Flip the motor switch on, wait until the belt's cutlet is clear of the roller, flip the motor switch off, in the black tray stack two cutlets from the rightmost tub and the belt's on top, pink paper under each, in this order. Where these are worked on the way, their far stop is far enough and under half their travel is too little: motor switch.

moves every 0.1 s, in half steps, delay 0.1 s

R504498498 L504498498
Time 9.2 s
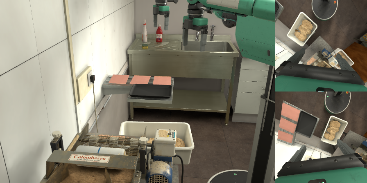C523 R534576667501600500546500411110e589522742 L561575546501600500546500411110e631530485

B501499497
B503497489
B507495477
B510492466
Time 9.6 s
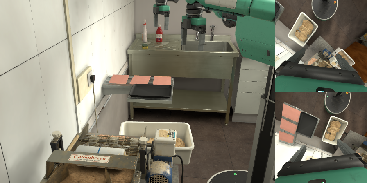C523 R535576670501600501544500410110e590522744 L558575548501600500544500410110e629530486

B513489455
R500500504 B516486446
B518484439
B519483433
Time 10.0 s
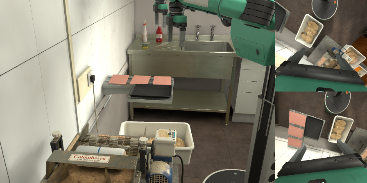C523 R536576694501600500531500405110e600522757 L541576570501600500530500405110e605530497

B521482426
B522481424
B522480422
B522480422
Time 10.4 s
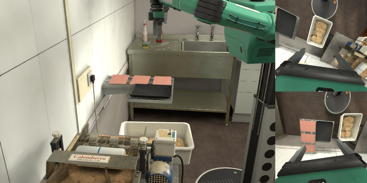C523 R545576729501600500509500400110e621523775 L523575607501600500508500400110e569530520

B522480424
B520482428
B519483433
B517485441
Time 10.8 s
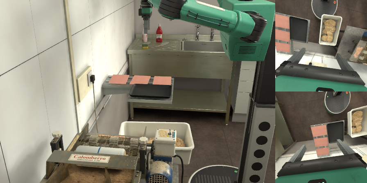C523 R562576762501600499486500401110e647523790 L513576648501600499486499401110e538530553

B515487449
B512490458
B509493469
B506495480
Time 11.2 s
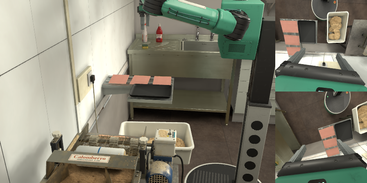C523 R576576781501600499472500404110e667522796 L511575675501600499471499404110e522530579

B502498491
hold
hold
hold
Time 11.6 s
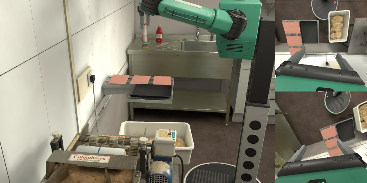C523 R579576783501600499469500405110e671522797 L512575679501600499469500405110e518530586

hold
hold
R501502499 L501502499
R503510494e494510500 L503512494e500516503
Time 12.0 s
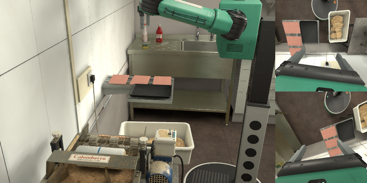C523 R579576783501600499469500405110e671522797 L512576679501600499469500405110e518530586

R503526494e496526498 L502528493e500532503
R503540494e494538500 L500542494e498544504
R500548497e496540501 L500548497e498548504
R501548499e494540500 L503548497e498548504
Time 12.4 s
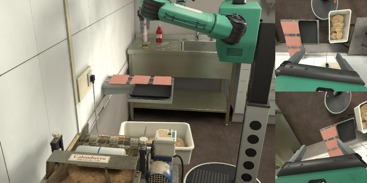C523 R579583783501600500469500405110e671528797 L512583679501600499469500405110e518536586

R503542497e496540498 L503542497e500546503
R504540496e494540500 L503540497e500546503
R504538496e494538500 L502540496e498544504
R502534496e494534500 L502536496e500540503
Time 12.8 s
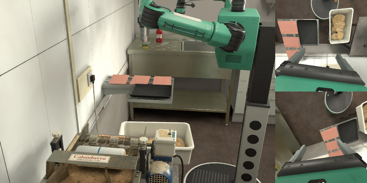C523 R579594783501600499469500405110e671538797 L512593679501600499469500405110e518546586

R500522497e494528497 L502522496e501532504
hold
hold
hold
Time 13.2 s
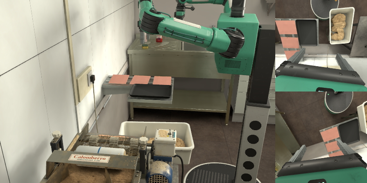C523 R579598783501600500469500405110e671545797 L511597679501600499469500405110e518553586

hold
hold
E504499
E523495
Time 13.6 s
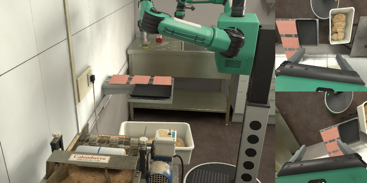C523 R579598783501600499469500405110e671544797 L512597679501600499469500405110e518552586

E554488
E587481
E613475
E624473
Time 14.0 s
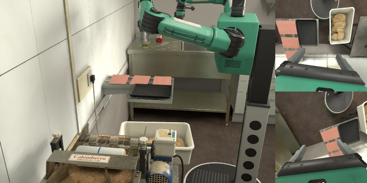C523 R579598783501600499469500405110e671544797 L512597679501600499469500405110e518552586

E618474
E595479
E560487
hold
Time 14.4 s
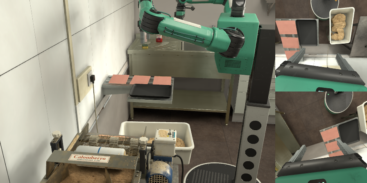C523 R579598783501600499469500405110e671544797 L512597679501600499469500405110e518552586

hold
hold
hold
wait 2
R502506494500504502460 L503500488500496500460
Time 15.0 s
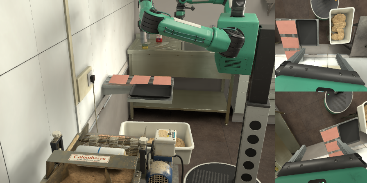C523 R579598783501600499469500405110e671544797 L512597679501600499469500405110e518552586

R500516492498508504460 L503502478500490500460
R497534488494516510460 L506504462500480500460
R497548486491522514460 L506506446500472500460
R495560484491526516466 L507506436500468500464
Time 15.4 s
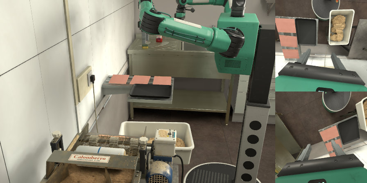C523 R579602782497600497463496407063e673548798 L512598675501600499477499403066e518552582

R493566482491530516500 L507506432502464500500
R495568482489532518500 L507508428502462500500
R495566482489532518500 L507510428500462500500
R495568484489530518500 L509508430500464500500e515502441
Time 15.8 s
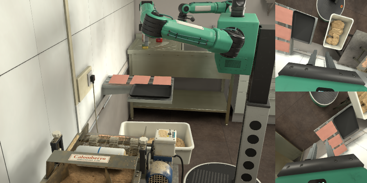C523 R577617779484598492445484418029e677565801 L513600661500600500503500400030e520554567

R495568484491530516500e512652495 L509508430500464500500e519500437
R495568482489530516500e515632483 L509508428500462500500e521504437
R495566482491530518500e521610473 L507508426500462500500e521506437
R493566482491532518500 L507508424500464498500e525508437
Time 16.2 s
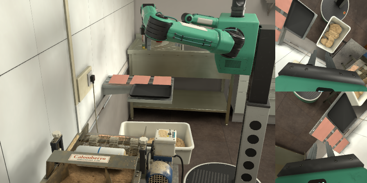C523 R575632775470595490430471435029e681598800 L515602646500600500531500405030e524554552

R493566484491532518500 L507510424500464498500
R493568484489530518500 L507510426500462500500
R495566486489530518500 L507508426500462500500
R495566486489530518500 L509508424498464500500
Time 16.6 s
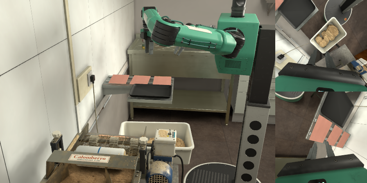C523 R573647772455589492422456456029e687619791 L516604630500600501557500418030e530557537

R495566484491530516500 L509510424498464500500
R493566486491530516500 L507510424500462500500
R493566488489532518500 L508510422500462500500e547516440
R495566488489532518500 L508510422500464500500e551516440
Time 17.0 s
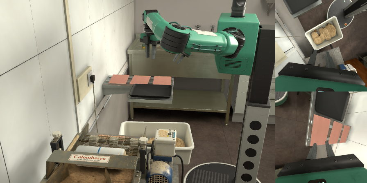C523 R571662769443582497420444478029e693635779 L517607614500600500578500437030e539561523

R497566486491530518500 L510508422500464500500
R497562488491528516500 L510510420500462500500
R496554490491526514500 L510510420500462500500
R498538494496518510500 L508510420500462500500
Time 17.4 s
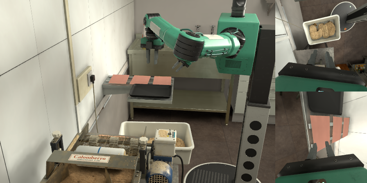C523 R570676767433574505426433501029e698651761 L519609597500600501592500461030e552566510

R500522496498510506500 L510510422498464500500
R500510498498506504500 L510510422498464500500
L510510420500462500500
L510510418500462500500
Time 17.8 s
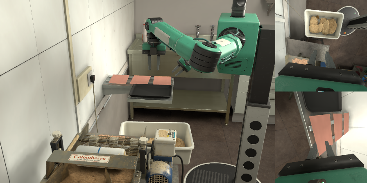C523 R569682765430571510430429510029e698657751 L520612579500600500599500489030e565573499

L512510416498464500500
L510510416498464500500
L510510416500462500500
L510510414500462500500
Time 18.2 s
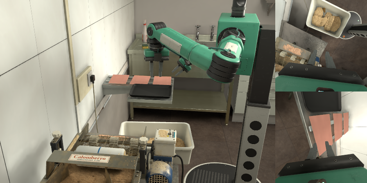C523 R569682765430571510430429510029e698657750 L522614561500600500599500517030e581580492

L510510414500462500500e565536485
L510510414498462500500
L512510414498464500500
R502500502 L512510410498464500500
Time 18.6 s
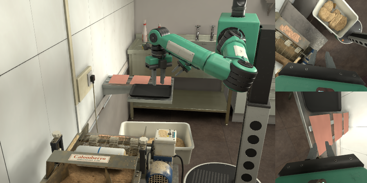C523 R569682765430571510430429510029e698657750 L523617542500600501589500545030e595587488

L512512410500464500500
L510512410500462500500e558496493
L510510410498462500500e552484494
L512510408498464500500e548476496
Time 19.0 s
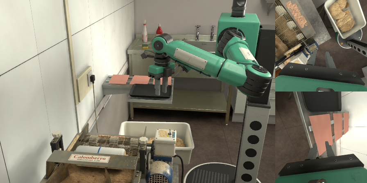C523 R569682765430571510430429510029e698657751 L525620522500600501573499568030e608590487

L510510408498464502500
L512510408498462502500
L512510408500462500500
L512512408500464500500e520504501
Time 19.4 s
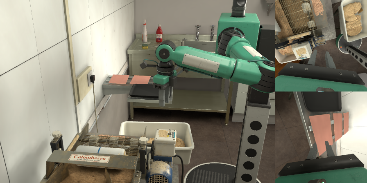C523 R569682765430571510430429510029e698657751 L527622502500600500551500586030e617587486

L510510408498464500500e516504501
L510510416498466500500e508502500
L509508426498470500500e504500500
L508506446498478502500e502500500
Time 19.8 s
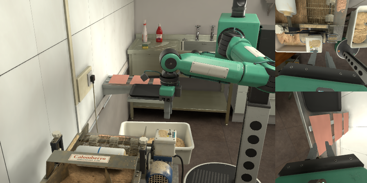C523 R569682765430571510430429510029e698658751 L529625482500600500526500596030e620587487

L507502468500486502500e502500500
L505500486
L502498498498498500500
hold
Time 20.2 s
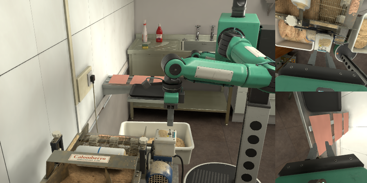C523 R569682765430571510430429510029e698658751 L530627473500600501514499599030e621587487

hold
hold
hold
R504498502 L504494502
L504494504
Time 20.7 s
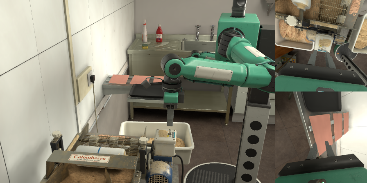C523 R569682765430571510430429510029e698658751 L529627473500600500514500599030e621587487

hold
hold
hold
L504506502
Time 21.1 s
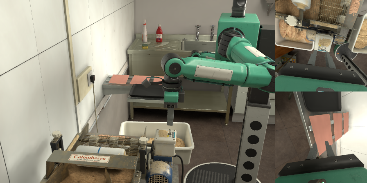C523 R569682766430571510430429510029e698657751 L530626474500600500514500599030e621587487

R504500502 L504516502
L502526502
L502532504
L504532506
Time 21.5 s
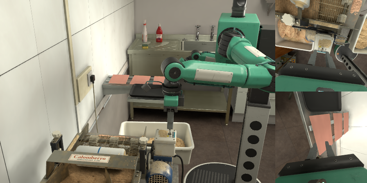C523 R569682766430571510430429510029e699657751 L530631474500600500514500599030e621587487

L504526510e504506500
Re500496504 L505512518e504510500
L505500524
L505496524
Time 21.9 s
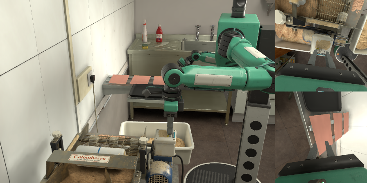C523 R569682766430571510430429510029e699658751 L530636476500600500514500599030e622588487

L505500522
L503500516
L504498506
hold
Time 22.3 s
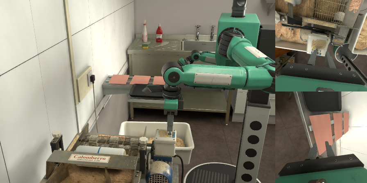C523 R569682766430571510430429510029e699657751 L530636480500600499514501599030e623588487

hold
hold
hold
hold
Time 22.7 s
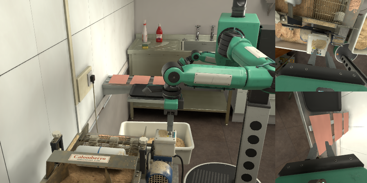C523 R569682766430571510430429510029e699657751 L530636480500600499514501599030e623588487

hold
hold
hold
hold
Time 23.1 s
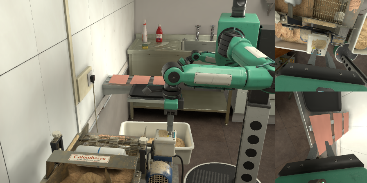C523 R569682766430571510430429510029e699657751 L530636480500600499514501599030e623588487

hold
hold
hold
hold
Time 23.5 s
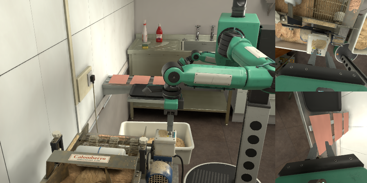C523 R569682766430571510430429510029e699657751 L530636480500600499514501599030e623588487

hold
hold
hold
hold
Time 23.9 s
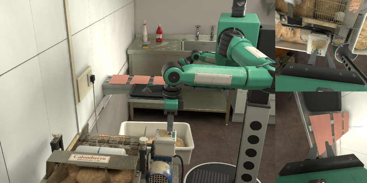C523 R569682766430571510430429510029e699657751 L530636480500600499514501599030e623588487

hold
hold
hold
hold
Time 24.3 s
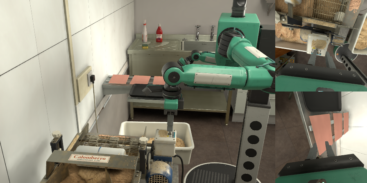C523 R569682766430571510430429510029e699657751 L530636480500600499514501599030e623588487

hold
hold
hold
hold
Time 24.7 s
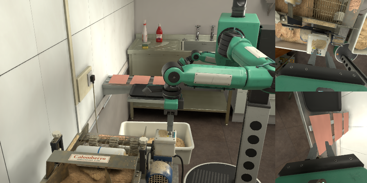C523 R569682766430571510430429510029e699657751 L530636480500600499514501599030e623588487

hold
hold
hold
hold
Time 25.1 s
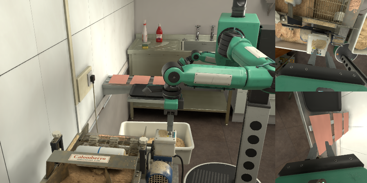C523 R569682766430571510430429510029e699657751 L530636480500600499514501599030e623588487

hold
L502498502
L502498494
L501498482
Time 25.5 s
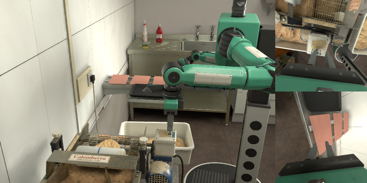C523 R569682766430571510430429510029e699657751 L530636479500600499514501599030e623588487

L497498470
L496498464
L497498470
L501498480e492506500
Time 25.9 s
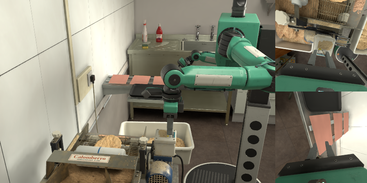C523 R569682766430571510430429510029e699657751 L529636473500600500514500599030e622587487

L501498488
L500498496
hold
hold
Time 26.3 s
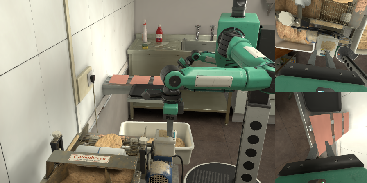C523 R569682766430571510430429510029e699657751 L529636471500600500514500599030e621588487

R496508502 L502484500
R490518502500498500500 L502466500
R482530503 L504442504
R478540505500498500500 L503422512500498500500
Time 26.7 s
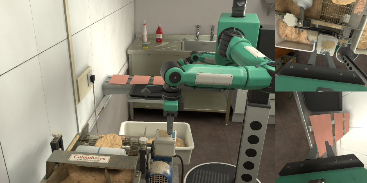C523 R568685766430571510430429510029e698658751 L529631470500600500514500599030e621587487

R482540503500498500500 L502436546e498478498
R490532502e490506496 L502462582500498500500e504484500
R494526504 L503488602e504496500
R492520502 L503504608e504500500
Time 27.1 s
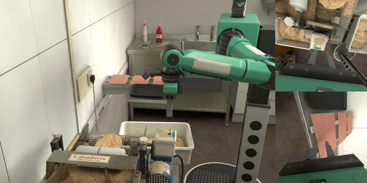C523 R564693766430571509430429509029e694661750 L529620483500600499513501599030e620584486

R486514501 L503514610502498500500e496504500
R482500505 L501514610e488502499
R482498505 L499518612502498500500e480500499
R484498503500500500470 L497524612e472500499
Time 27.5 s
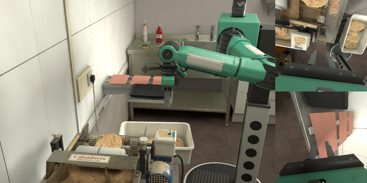C523 R560695767430571509430429509029e691662750 L529623506500600500512500599030e620584486

R492500502 L491530608
L487536604500498500500
L484544599
L480550595502498500500
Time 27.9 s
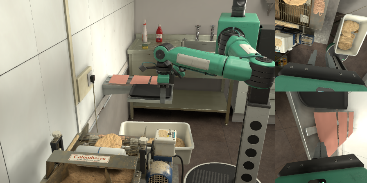C523 R558695767430571509430430509001e688662750 L527631529500600499510501599030e611583486

L474556587
R502496500 L470562583502498502500
R502488500 L469566577
R502476500 L465570572
